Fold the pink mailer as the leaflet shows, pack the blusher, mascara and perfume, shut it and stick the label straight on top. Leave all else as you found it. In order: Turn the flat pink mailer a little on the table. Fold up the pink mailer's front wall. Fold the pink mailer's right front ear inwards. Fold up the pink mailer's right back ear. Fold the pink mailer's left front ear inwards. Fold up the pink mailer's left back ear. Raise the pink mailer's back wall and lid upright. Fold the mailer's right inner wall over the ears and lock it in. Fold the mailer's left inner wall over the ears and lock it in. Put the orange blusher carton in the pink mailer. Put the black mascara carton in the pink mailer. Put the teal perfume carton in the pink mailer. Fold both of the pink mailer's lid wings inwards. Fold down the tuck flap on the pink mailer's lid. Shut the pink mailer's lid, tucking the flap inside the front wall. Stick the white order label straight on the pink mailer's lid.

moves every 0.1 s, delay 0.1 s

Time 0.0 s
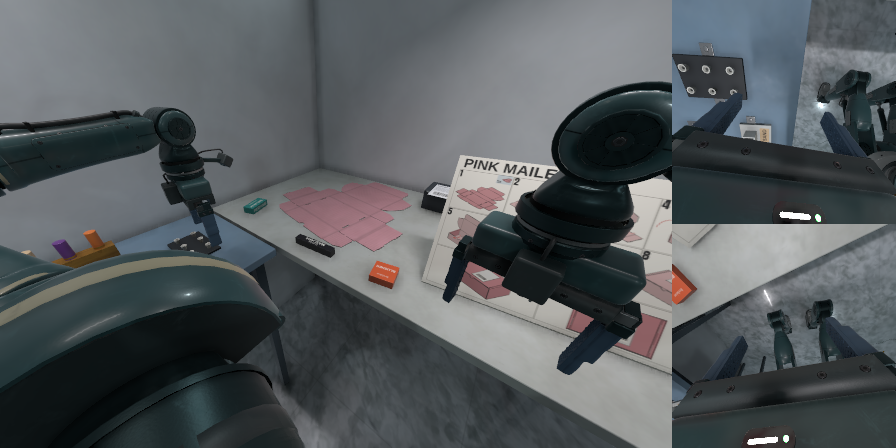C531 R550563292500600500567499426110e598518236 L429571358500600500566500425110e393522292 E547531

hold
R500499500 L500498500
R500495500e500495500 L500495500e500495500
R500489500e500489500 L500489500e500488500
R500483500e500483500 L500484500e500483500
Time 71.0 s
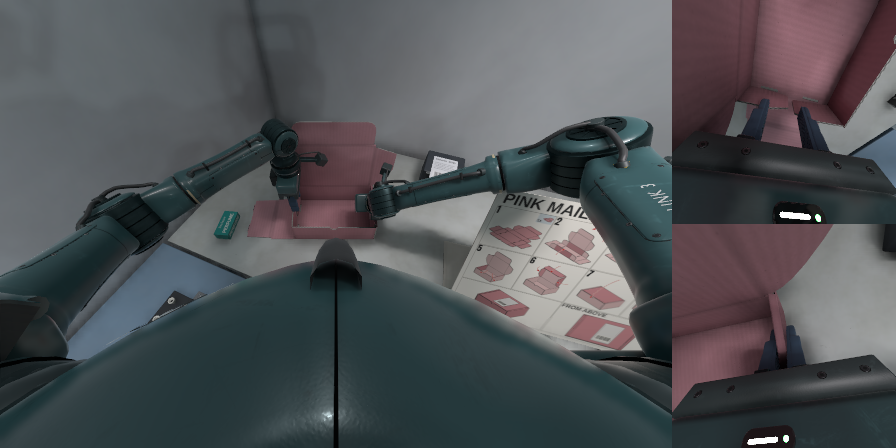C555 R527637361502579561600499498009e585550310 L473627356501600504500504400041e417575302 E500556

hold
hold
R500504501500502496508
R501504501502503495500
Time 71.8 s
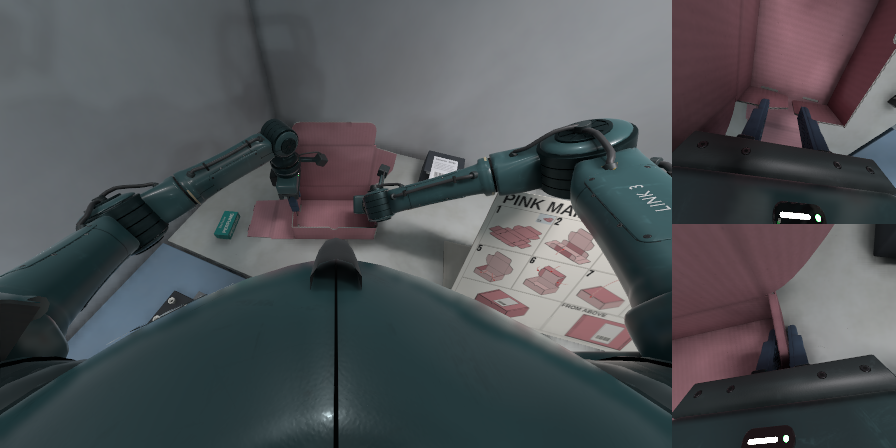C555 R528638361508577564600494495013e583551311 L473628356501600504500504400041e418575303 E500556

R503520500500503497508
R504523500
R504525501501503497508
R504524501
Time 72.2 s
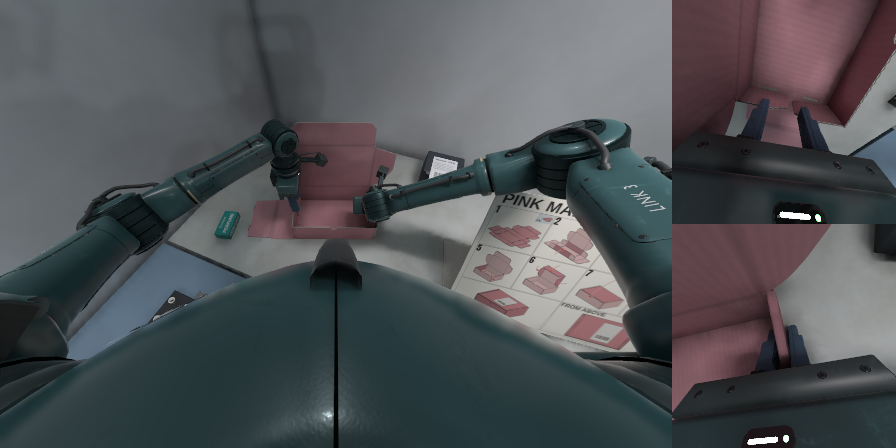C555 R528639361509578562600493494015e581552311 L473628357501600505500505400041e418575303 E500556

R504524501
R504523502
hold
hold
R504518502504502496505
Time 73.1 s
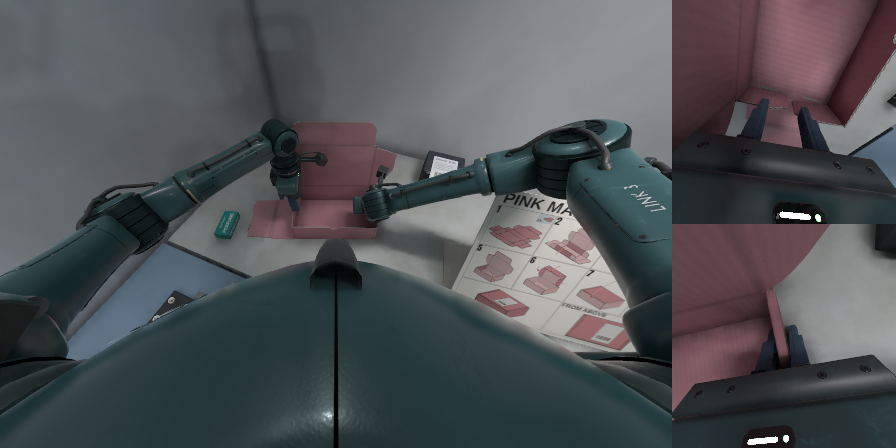C555 R528639361509578561600493494014e581552311 L473627356501600504500504400042e418575303 E500556

R502512502
R503517502
R503521502e486514501
R504524502
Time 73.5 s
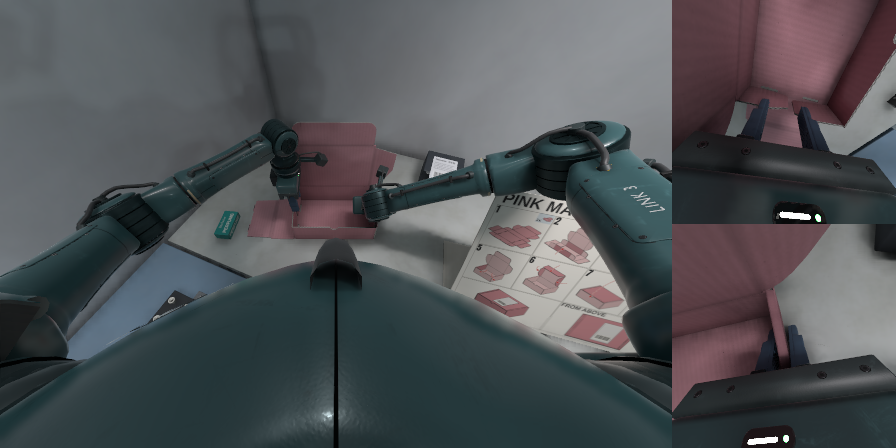C555 R528639361509578561600493494014e582552311 L473628357501600504500504400042e418575303 E500556

R504527502
hold
hold
R504527502
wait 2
R503519502503503495509
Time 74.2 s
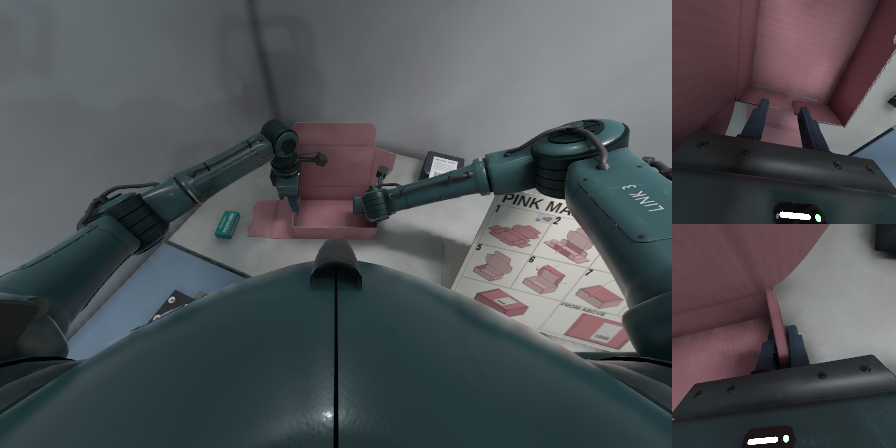C555 R528639362509578562600493494014e581552312 L473628357501600504500504400042e418575303 E500556

R502512502
R502508502
R501505502
R501509502
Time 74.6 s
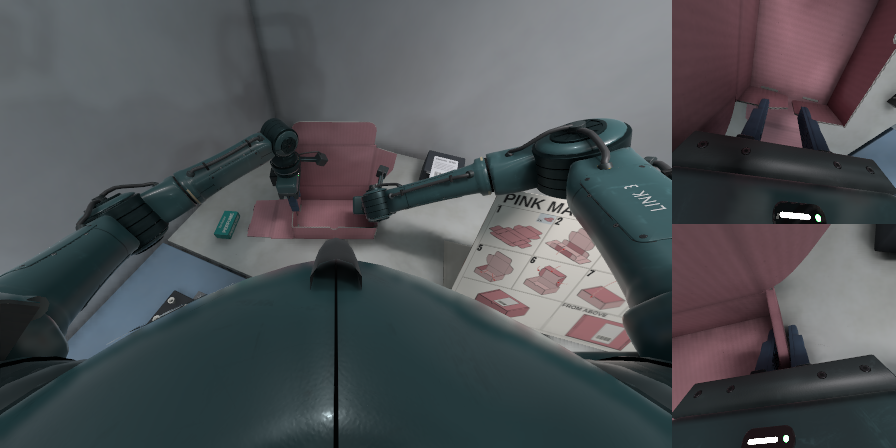C555 R528639361510578562600492494015e581552311 L473627356501600504500504400042e418575303 E500556

R502515502503503497509
R502519502
R503523502
R503526502e487516500
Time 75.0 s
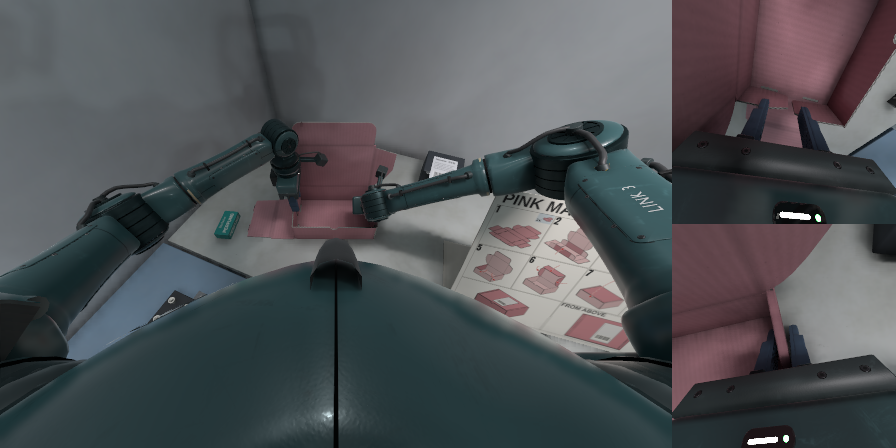C555 R528639361510578562599492494016e581552311 L473628357501600504500504400042e418575303 E500556

R504528502
R504528502
L499516495495500501500
R504527503
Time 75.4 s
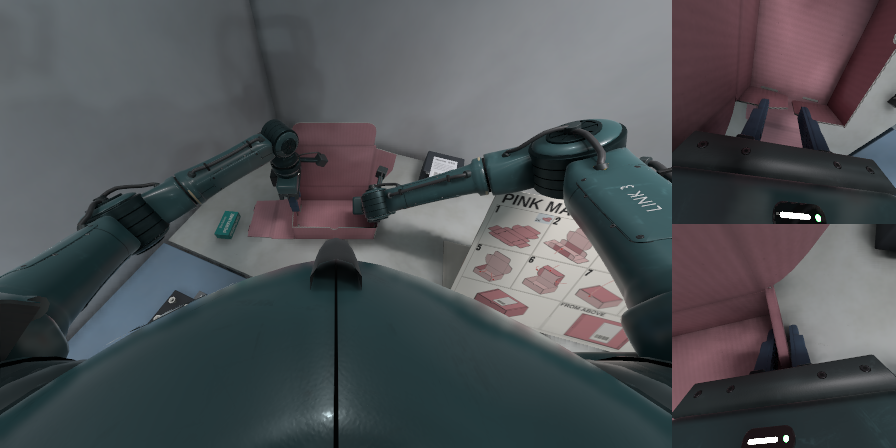C555 R528640361510579560599492494016e581552312 L473628357501600504500504400042e418575303 E500556

hold
hold
R503523503505502497510
R503518503505501499503
R503513503504500500500
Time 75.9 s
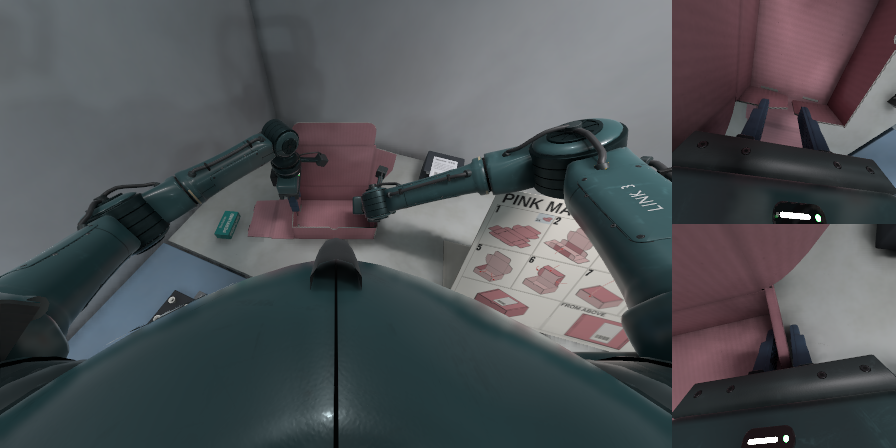C555 R528640361510580560600492494021e581552312 L473628357500600504500504400042e418575303 E500556

R503507503504500500500
R503502503503499500500
R503498503503499501481
R504497503503499501500
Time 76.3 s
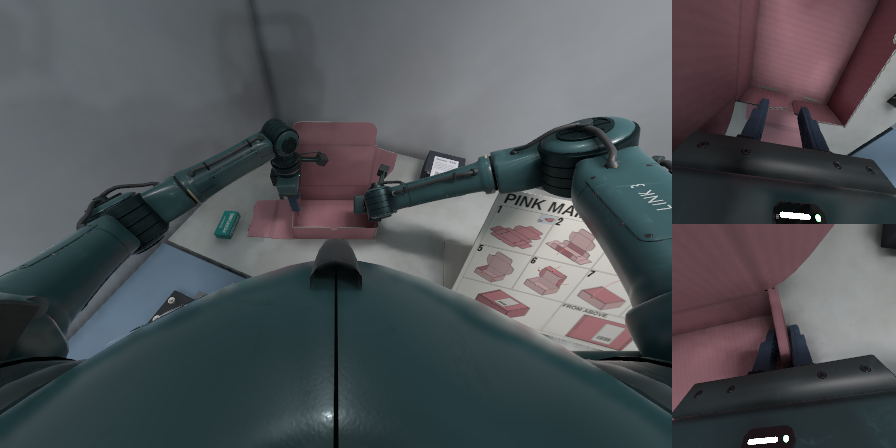C555 R528639360506580560600495496016e583551310 L473627356501600504500504400041e418575302 E500556

R502499503
hold
hold
hold
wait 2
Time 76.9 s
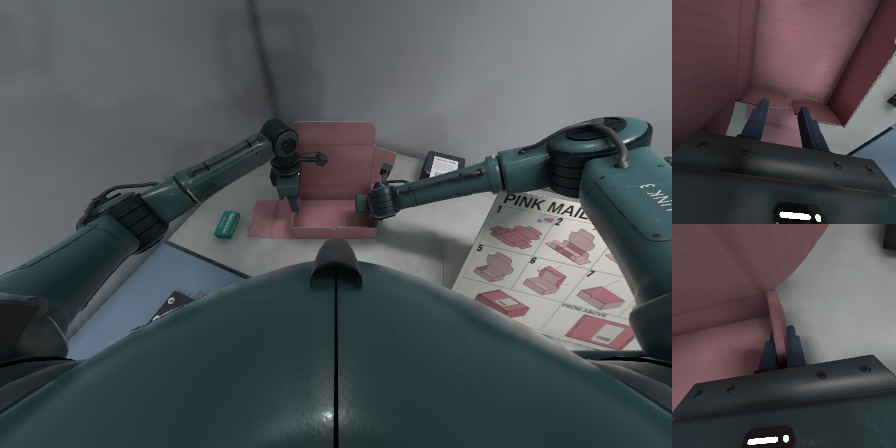C555 R527638360503580560600498498009e585550310 L473627356500600504500504400041e418575302 E500556

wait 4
R505503503503503495508
R507505503504504493500
R508508503505505492500e488506503
R508509504505505493508e487507503
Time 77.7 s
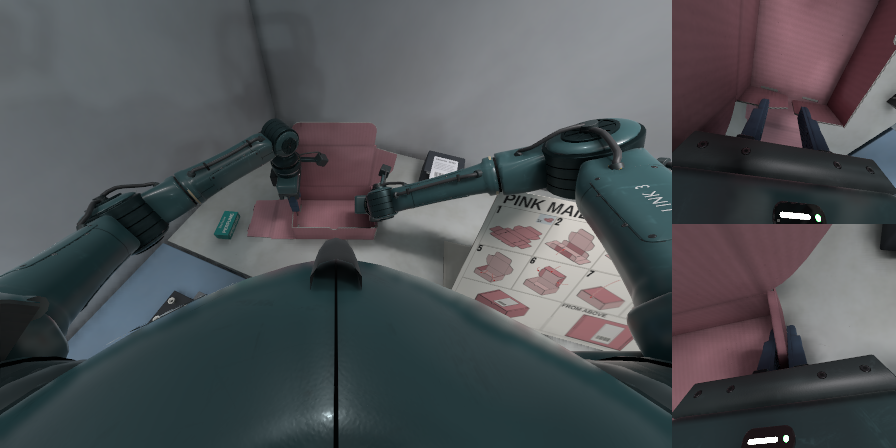C555 R528638360505579561600496497011e584551310 L473627356500600504500504400041e418575302 E500556

R508513503e488509502
R508517503503504496508e492512500
R509521503502504496500
R509524503
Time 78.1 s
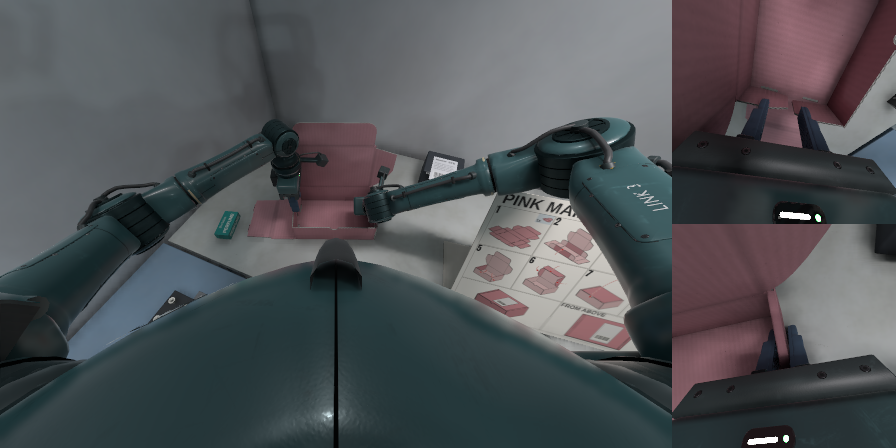C555 R528639361508577563600494495013e582551311 L473628356501600504500504400042e418575303 E500556

R509525503502504496508
hold
R509524503502503496500
hold
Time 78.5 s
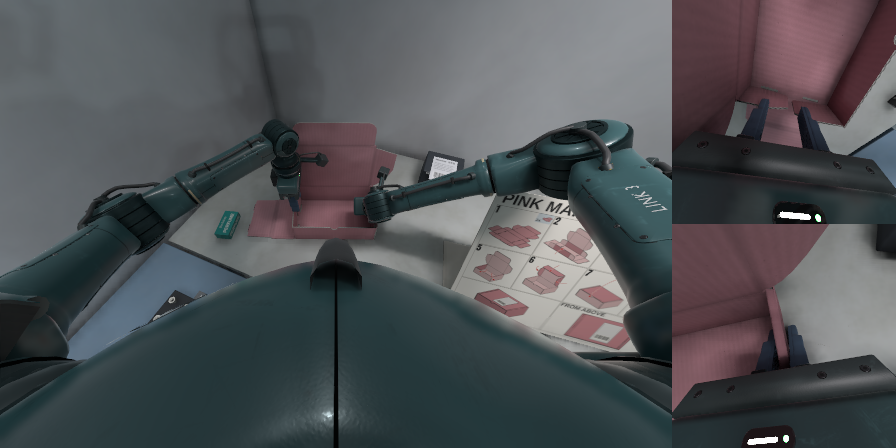C555 R528639361508578562600494495013e582552311 L473628357501600504500504400042e418575303 E500556

hold
R510523504503504496510
R511523504
R512523504504503496500
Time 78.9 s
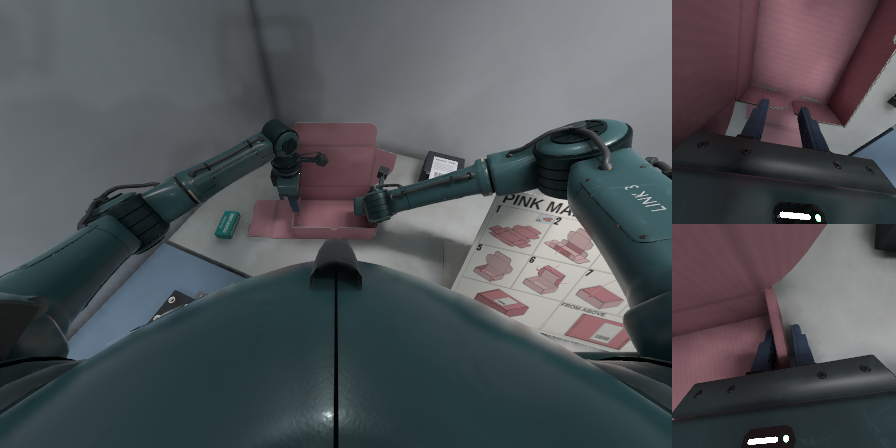C555 R529640361509578561600493494023e582552311 L474628357501600504500504400042e418575303 E500556

R513522504504503496500
R513522504
R513522505504502497490
R513522505
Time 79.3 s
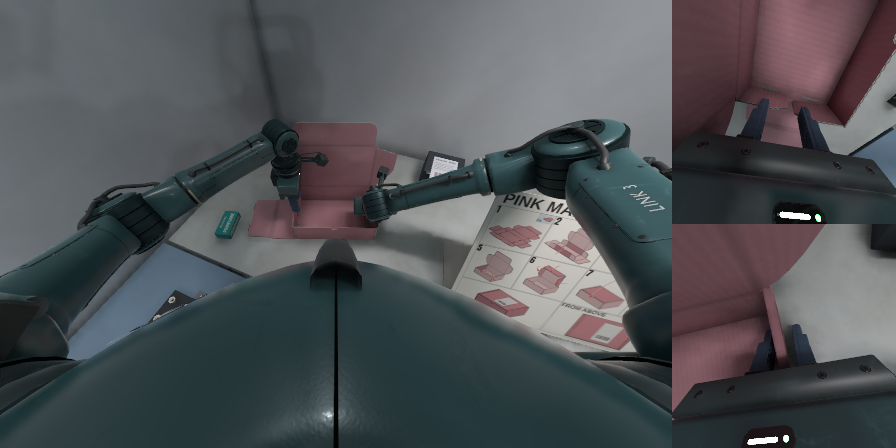C555 R529640361511579561599491493024e582552312 L474628357501600504499504400042e419575303 E500556

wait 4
R516522505
R517523505
R519525505
R520526505
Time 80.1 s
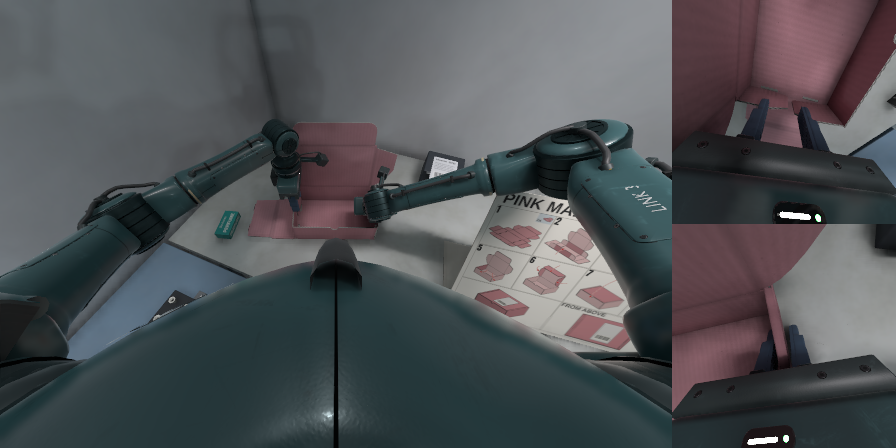C555 R529640361509579561600493494016e582552311 L474628357501600504499504400042e419575303 E500556

R522528505
R523529505
hold
R501503503499500500500 L501503503499500500500
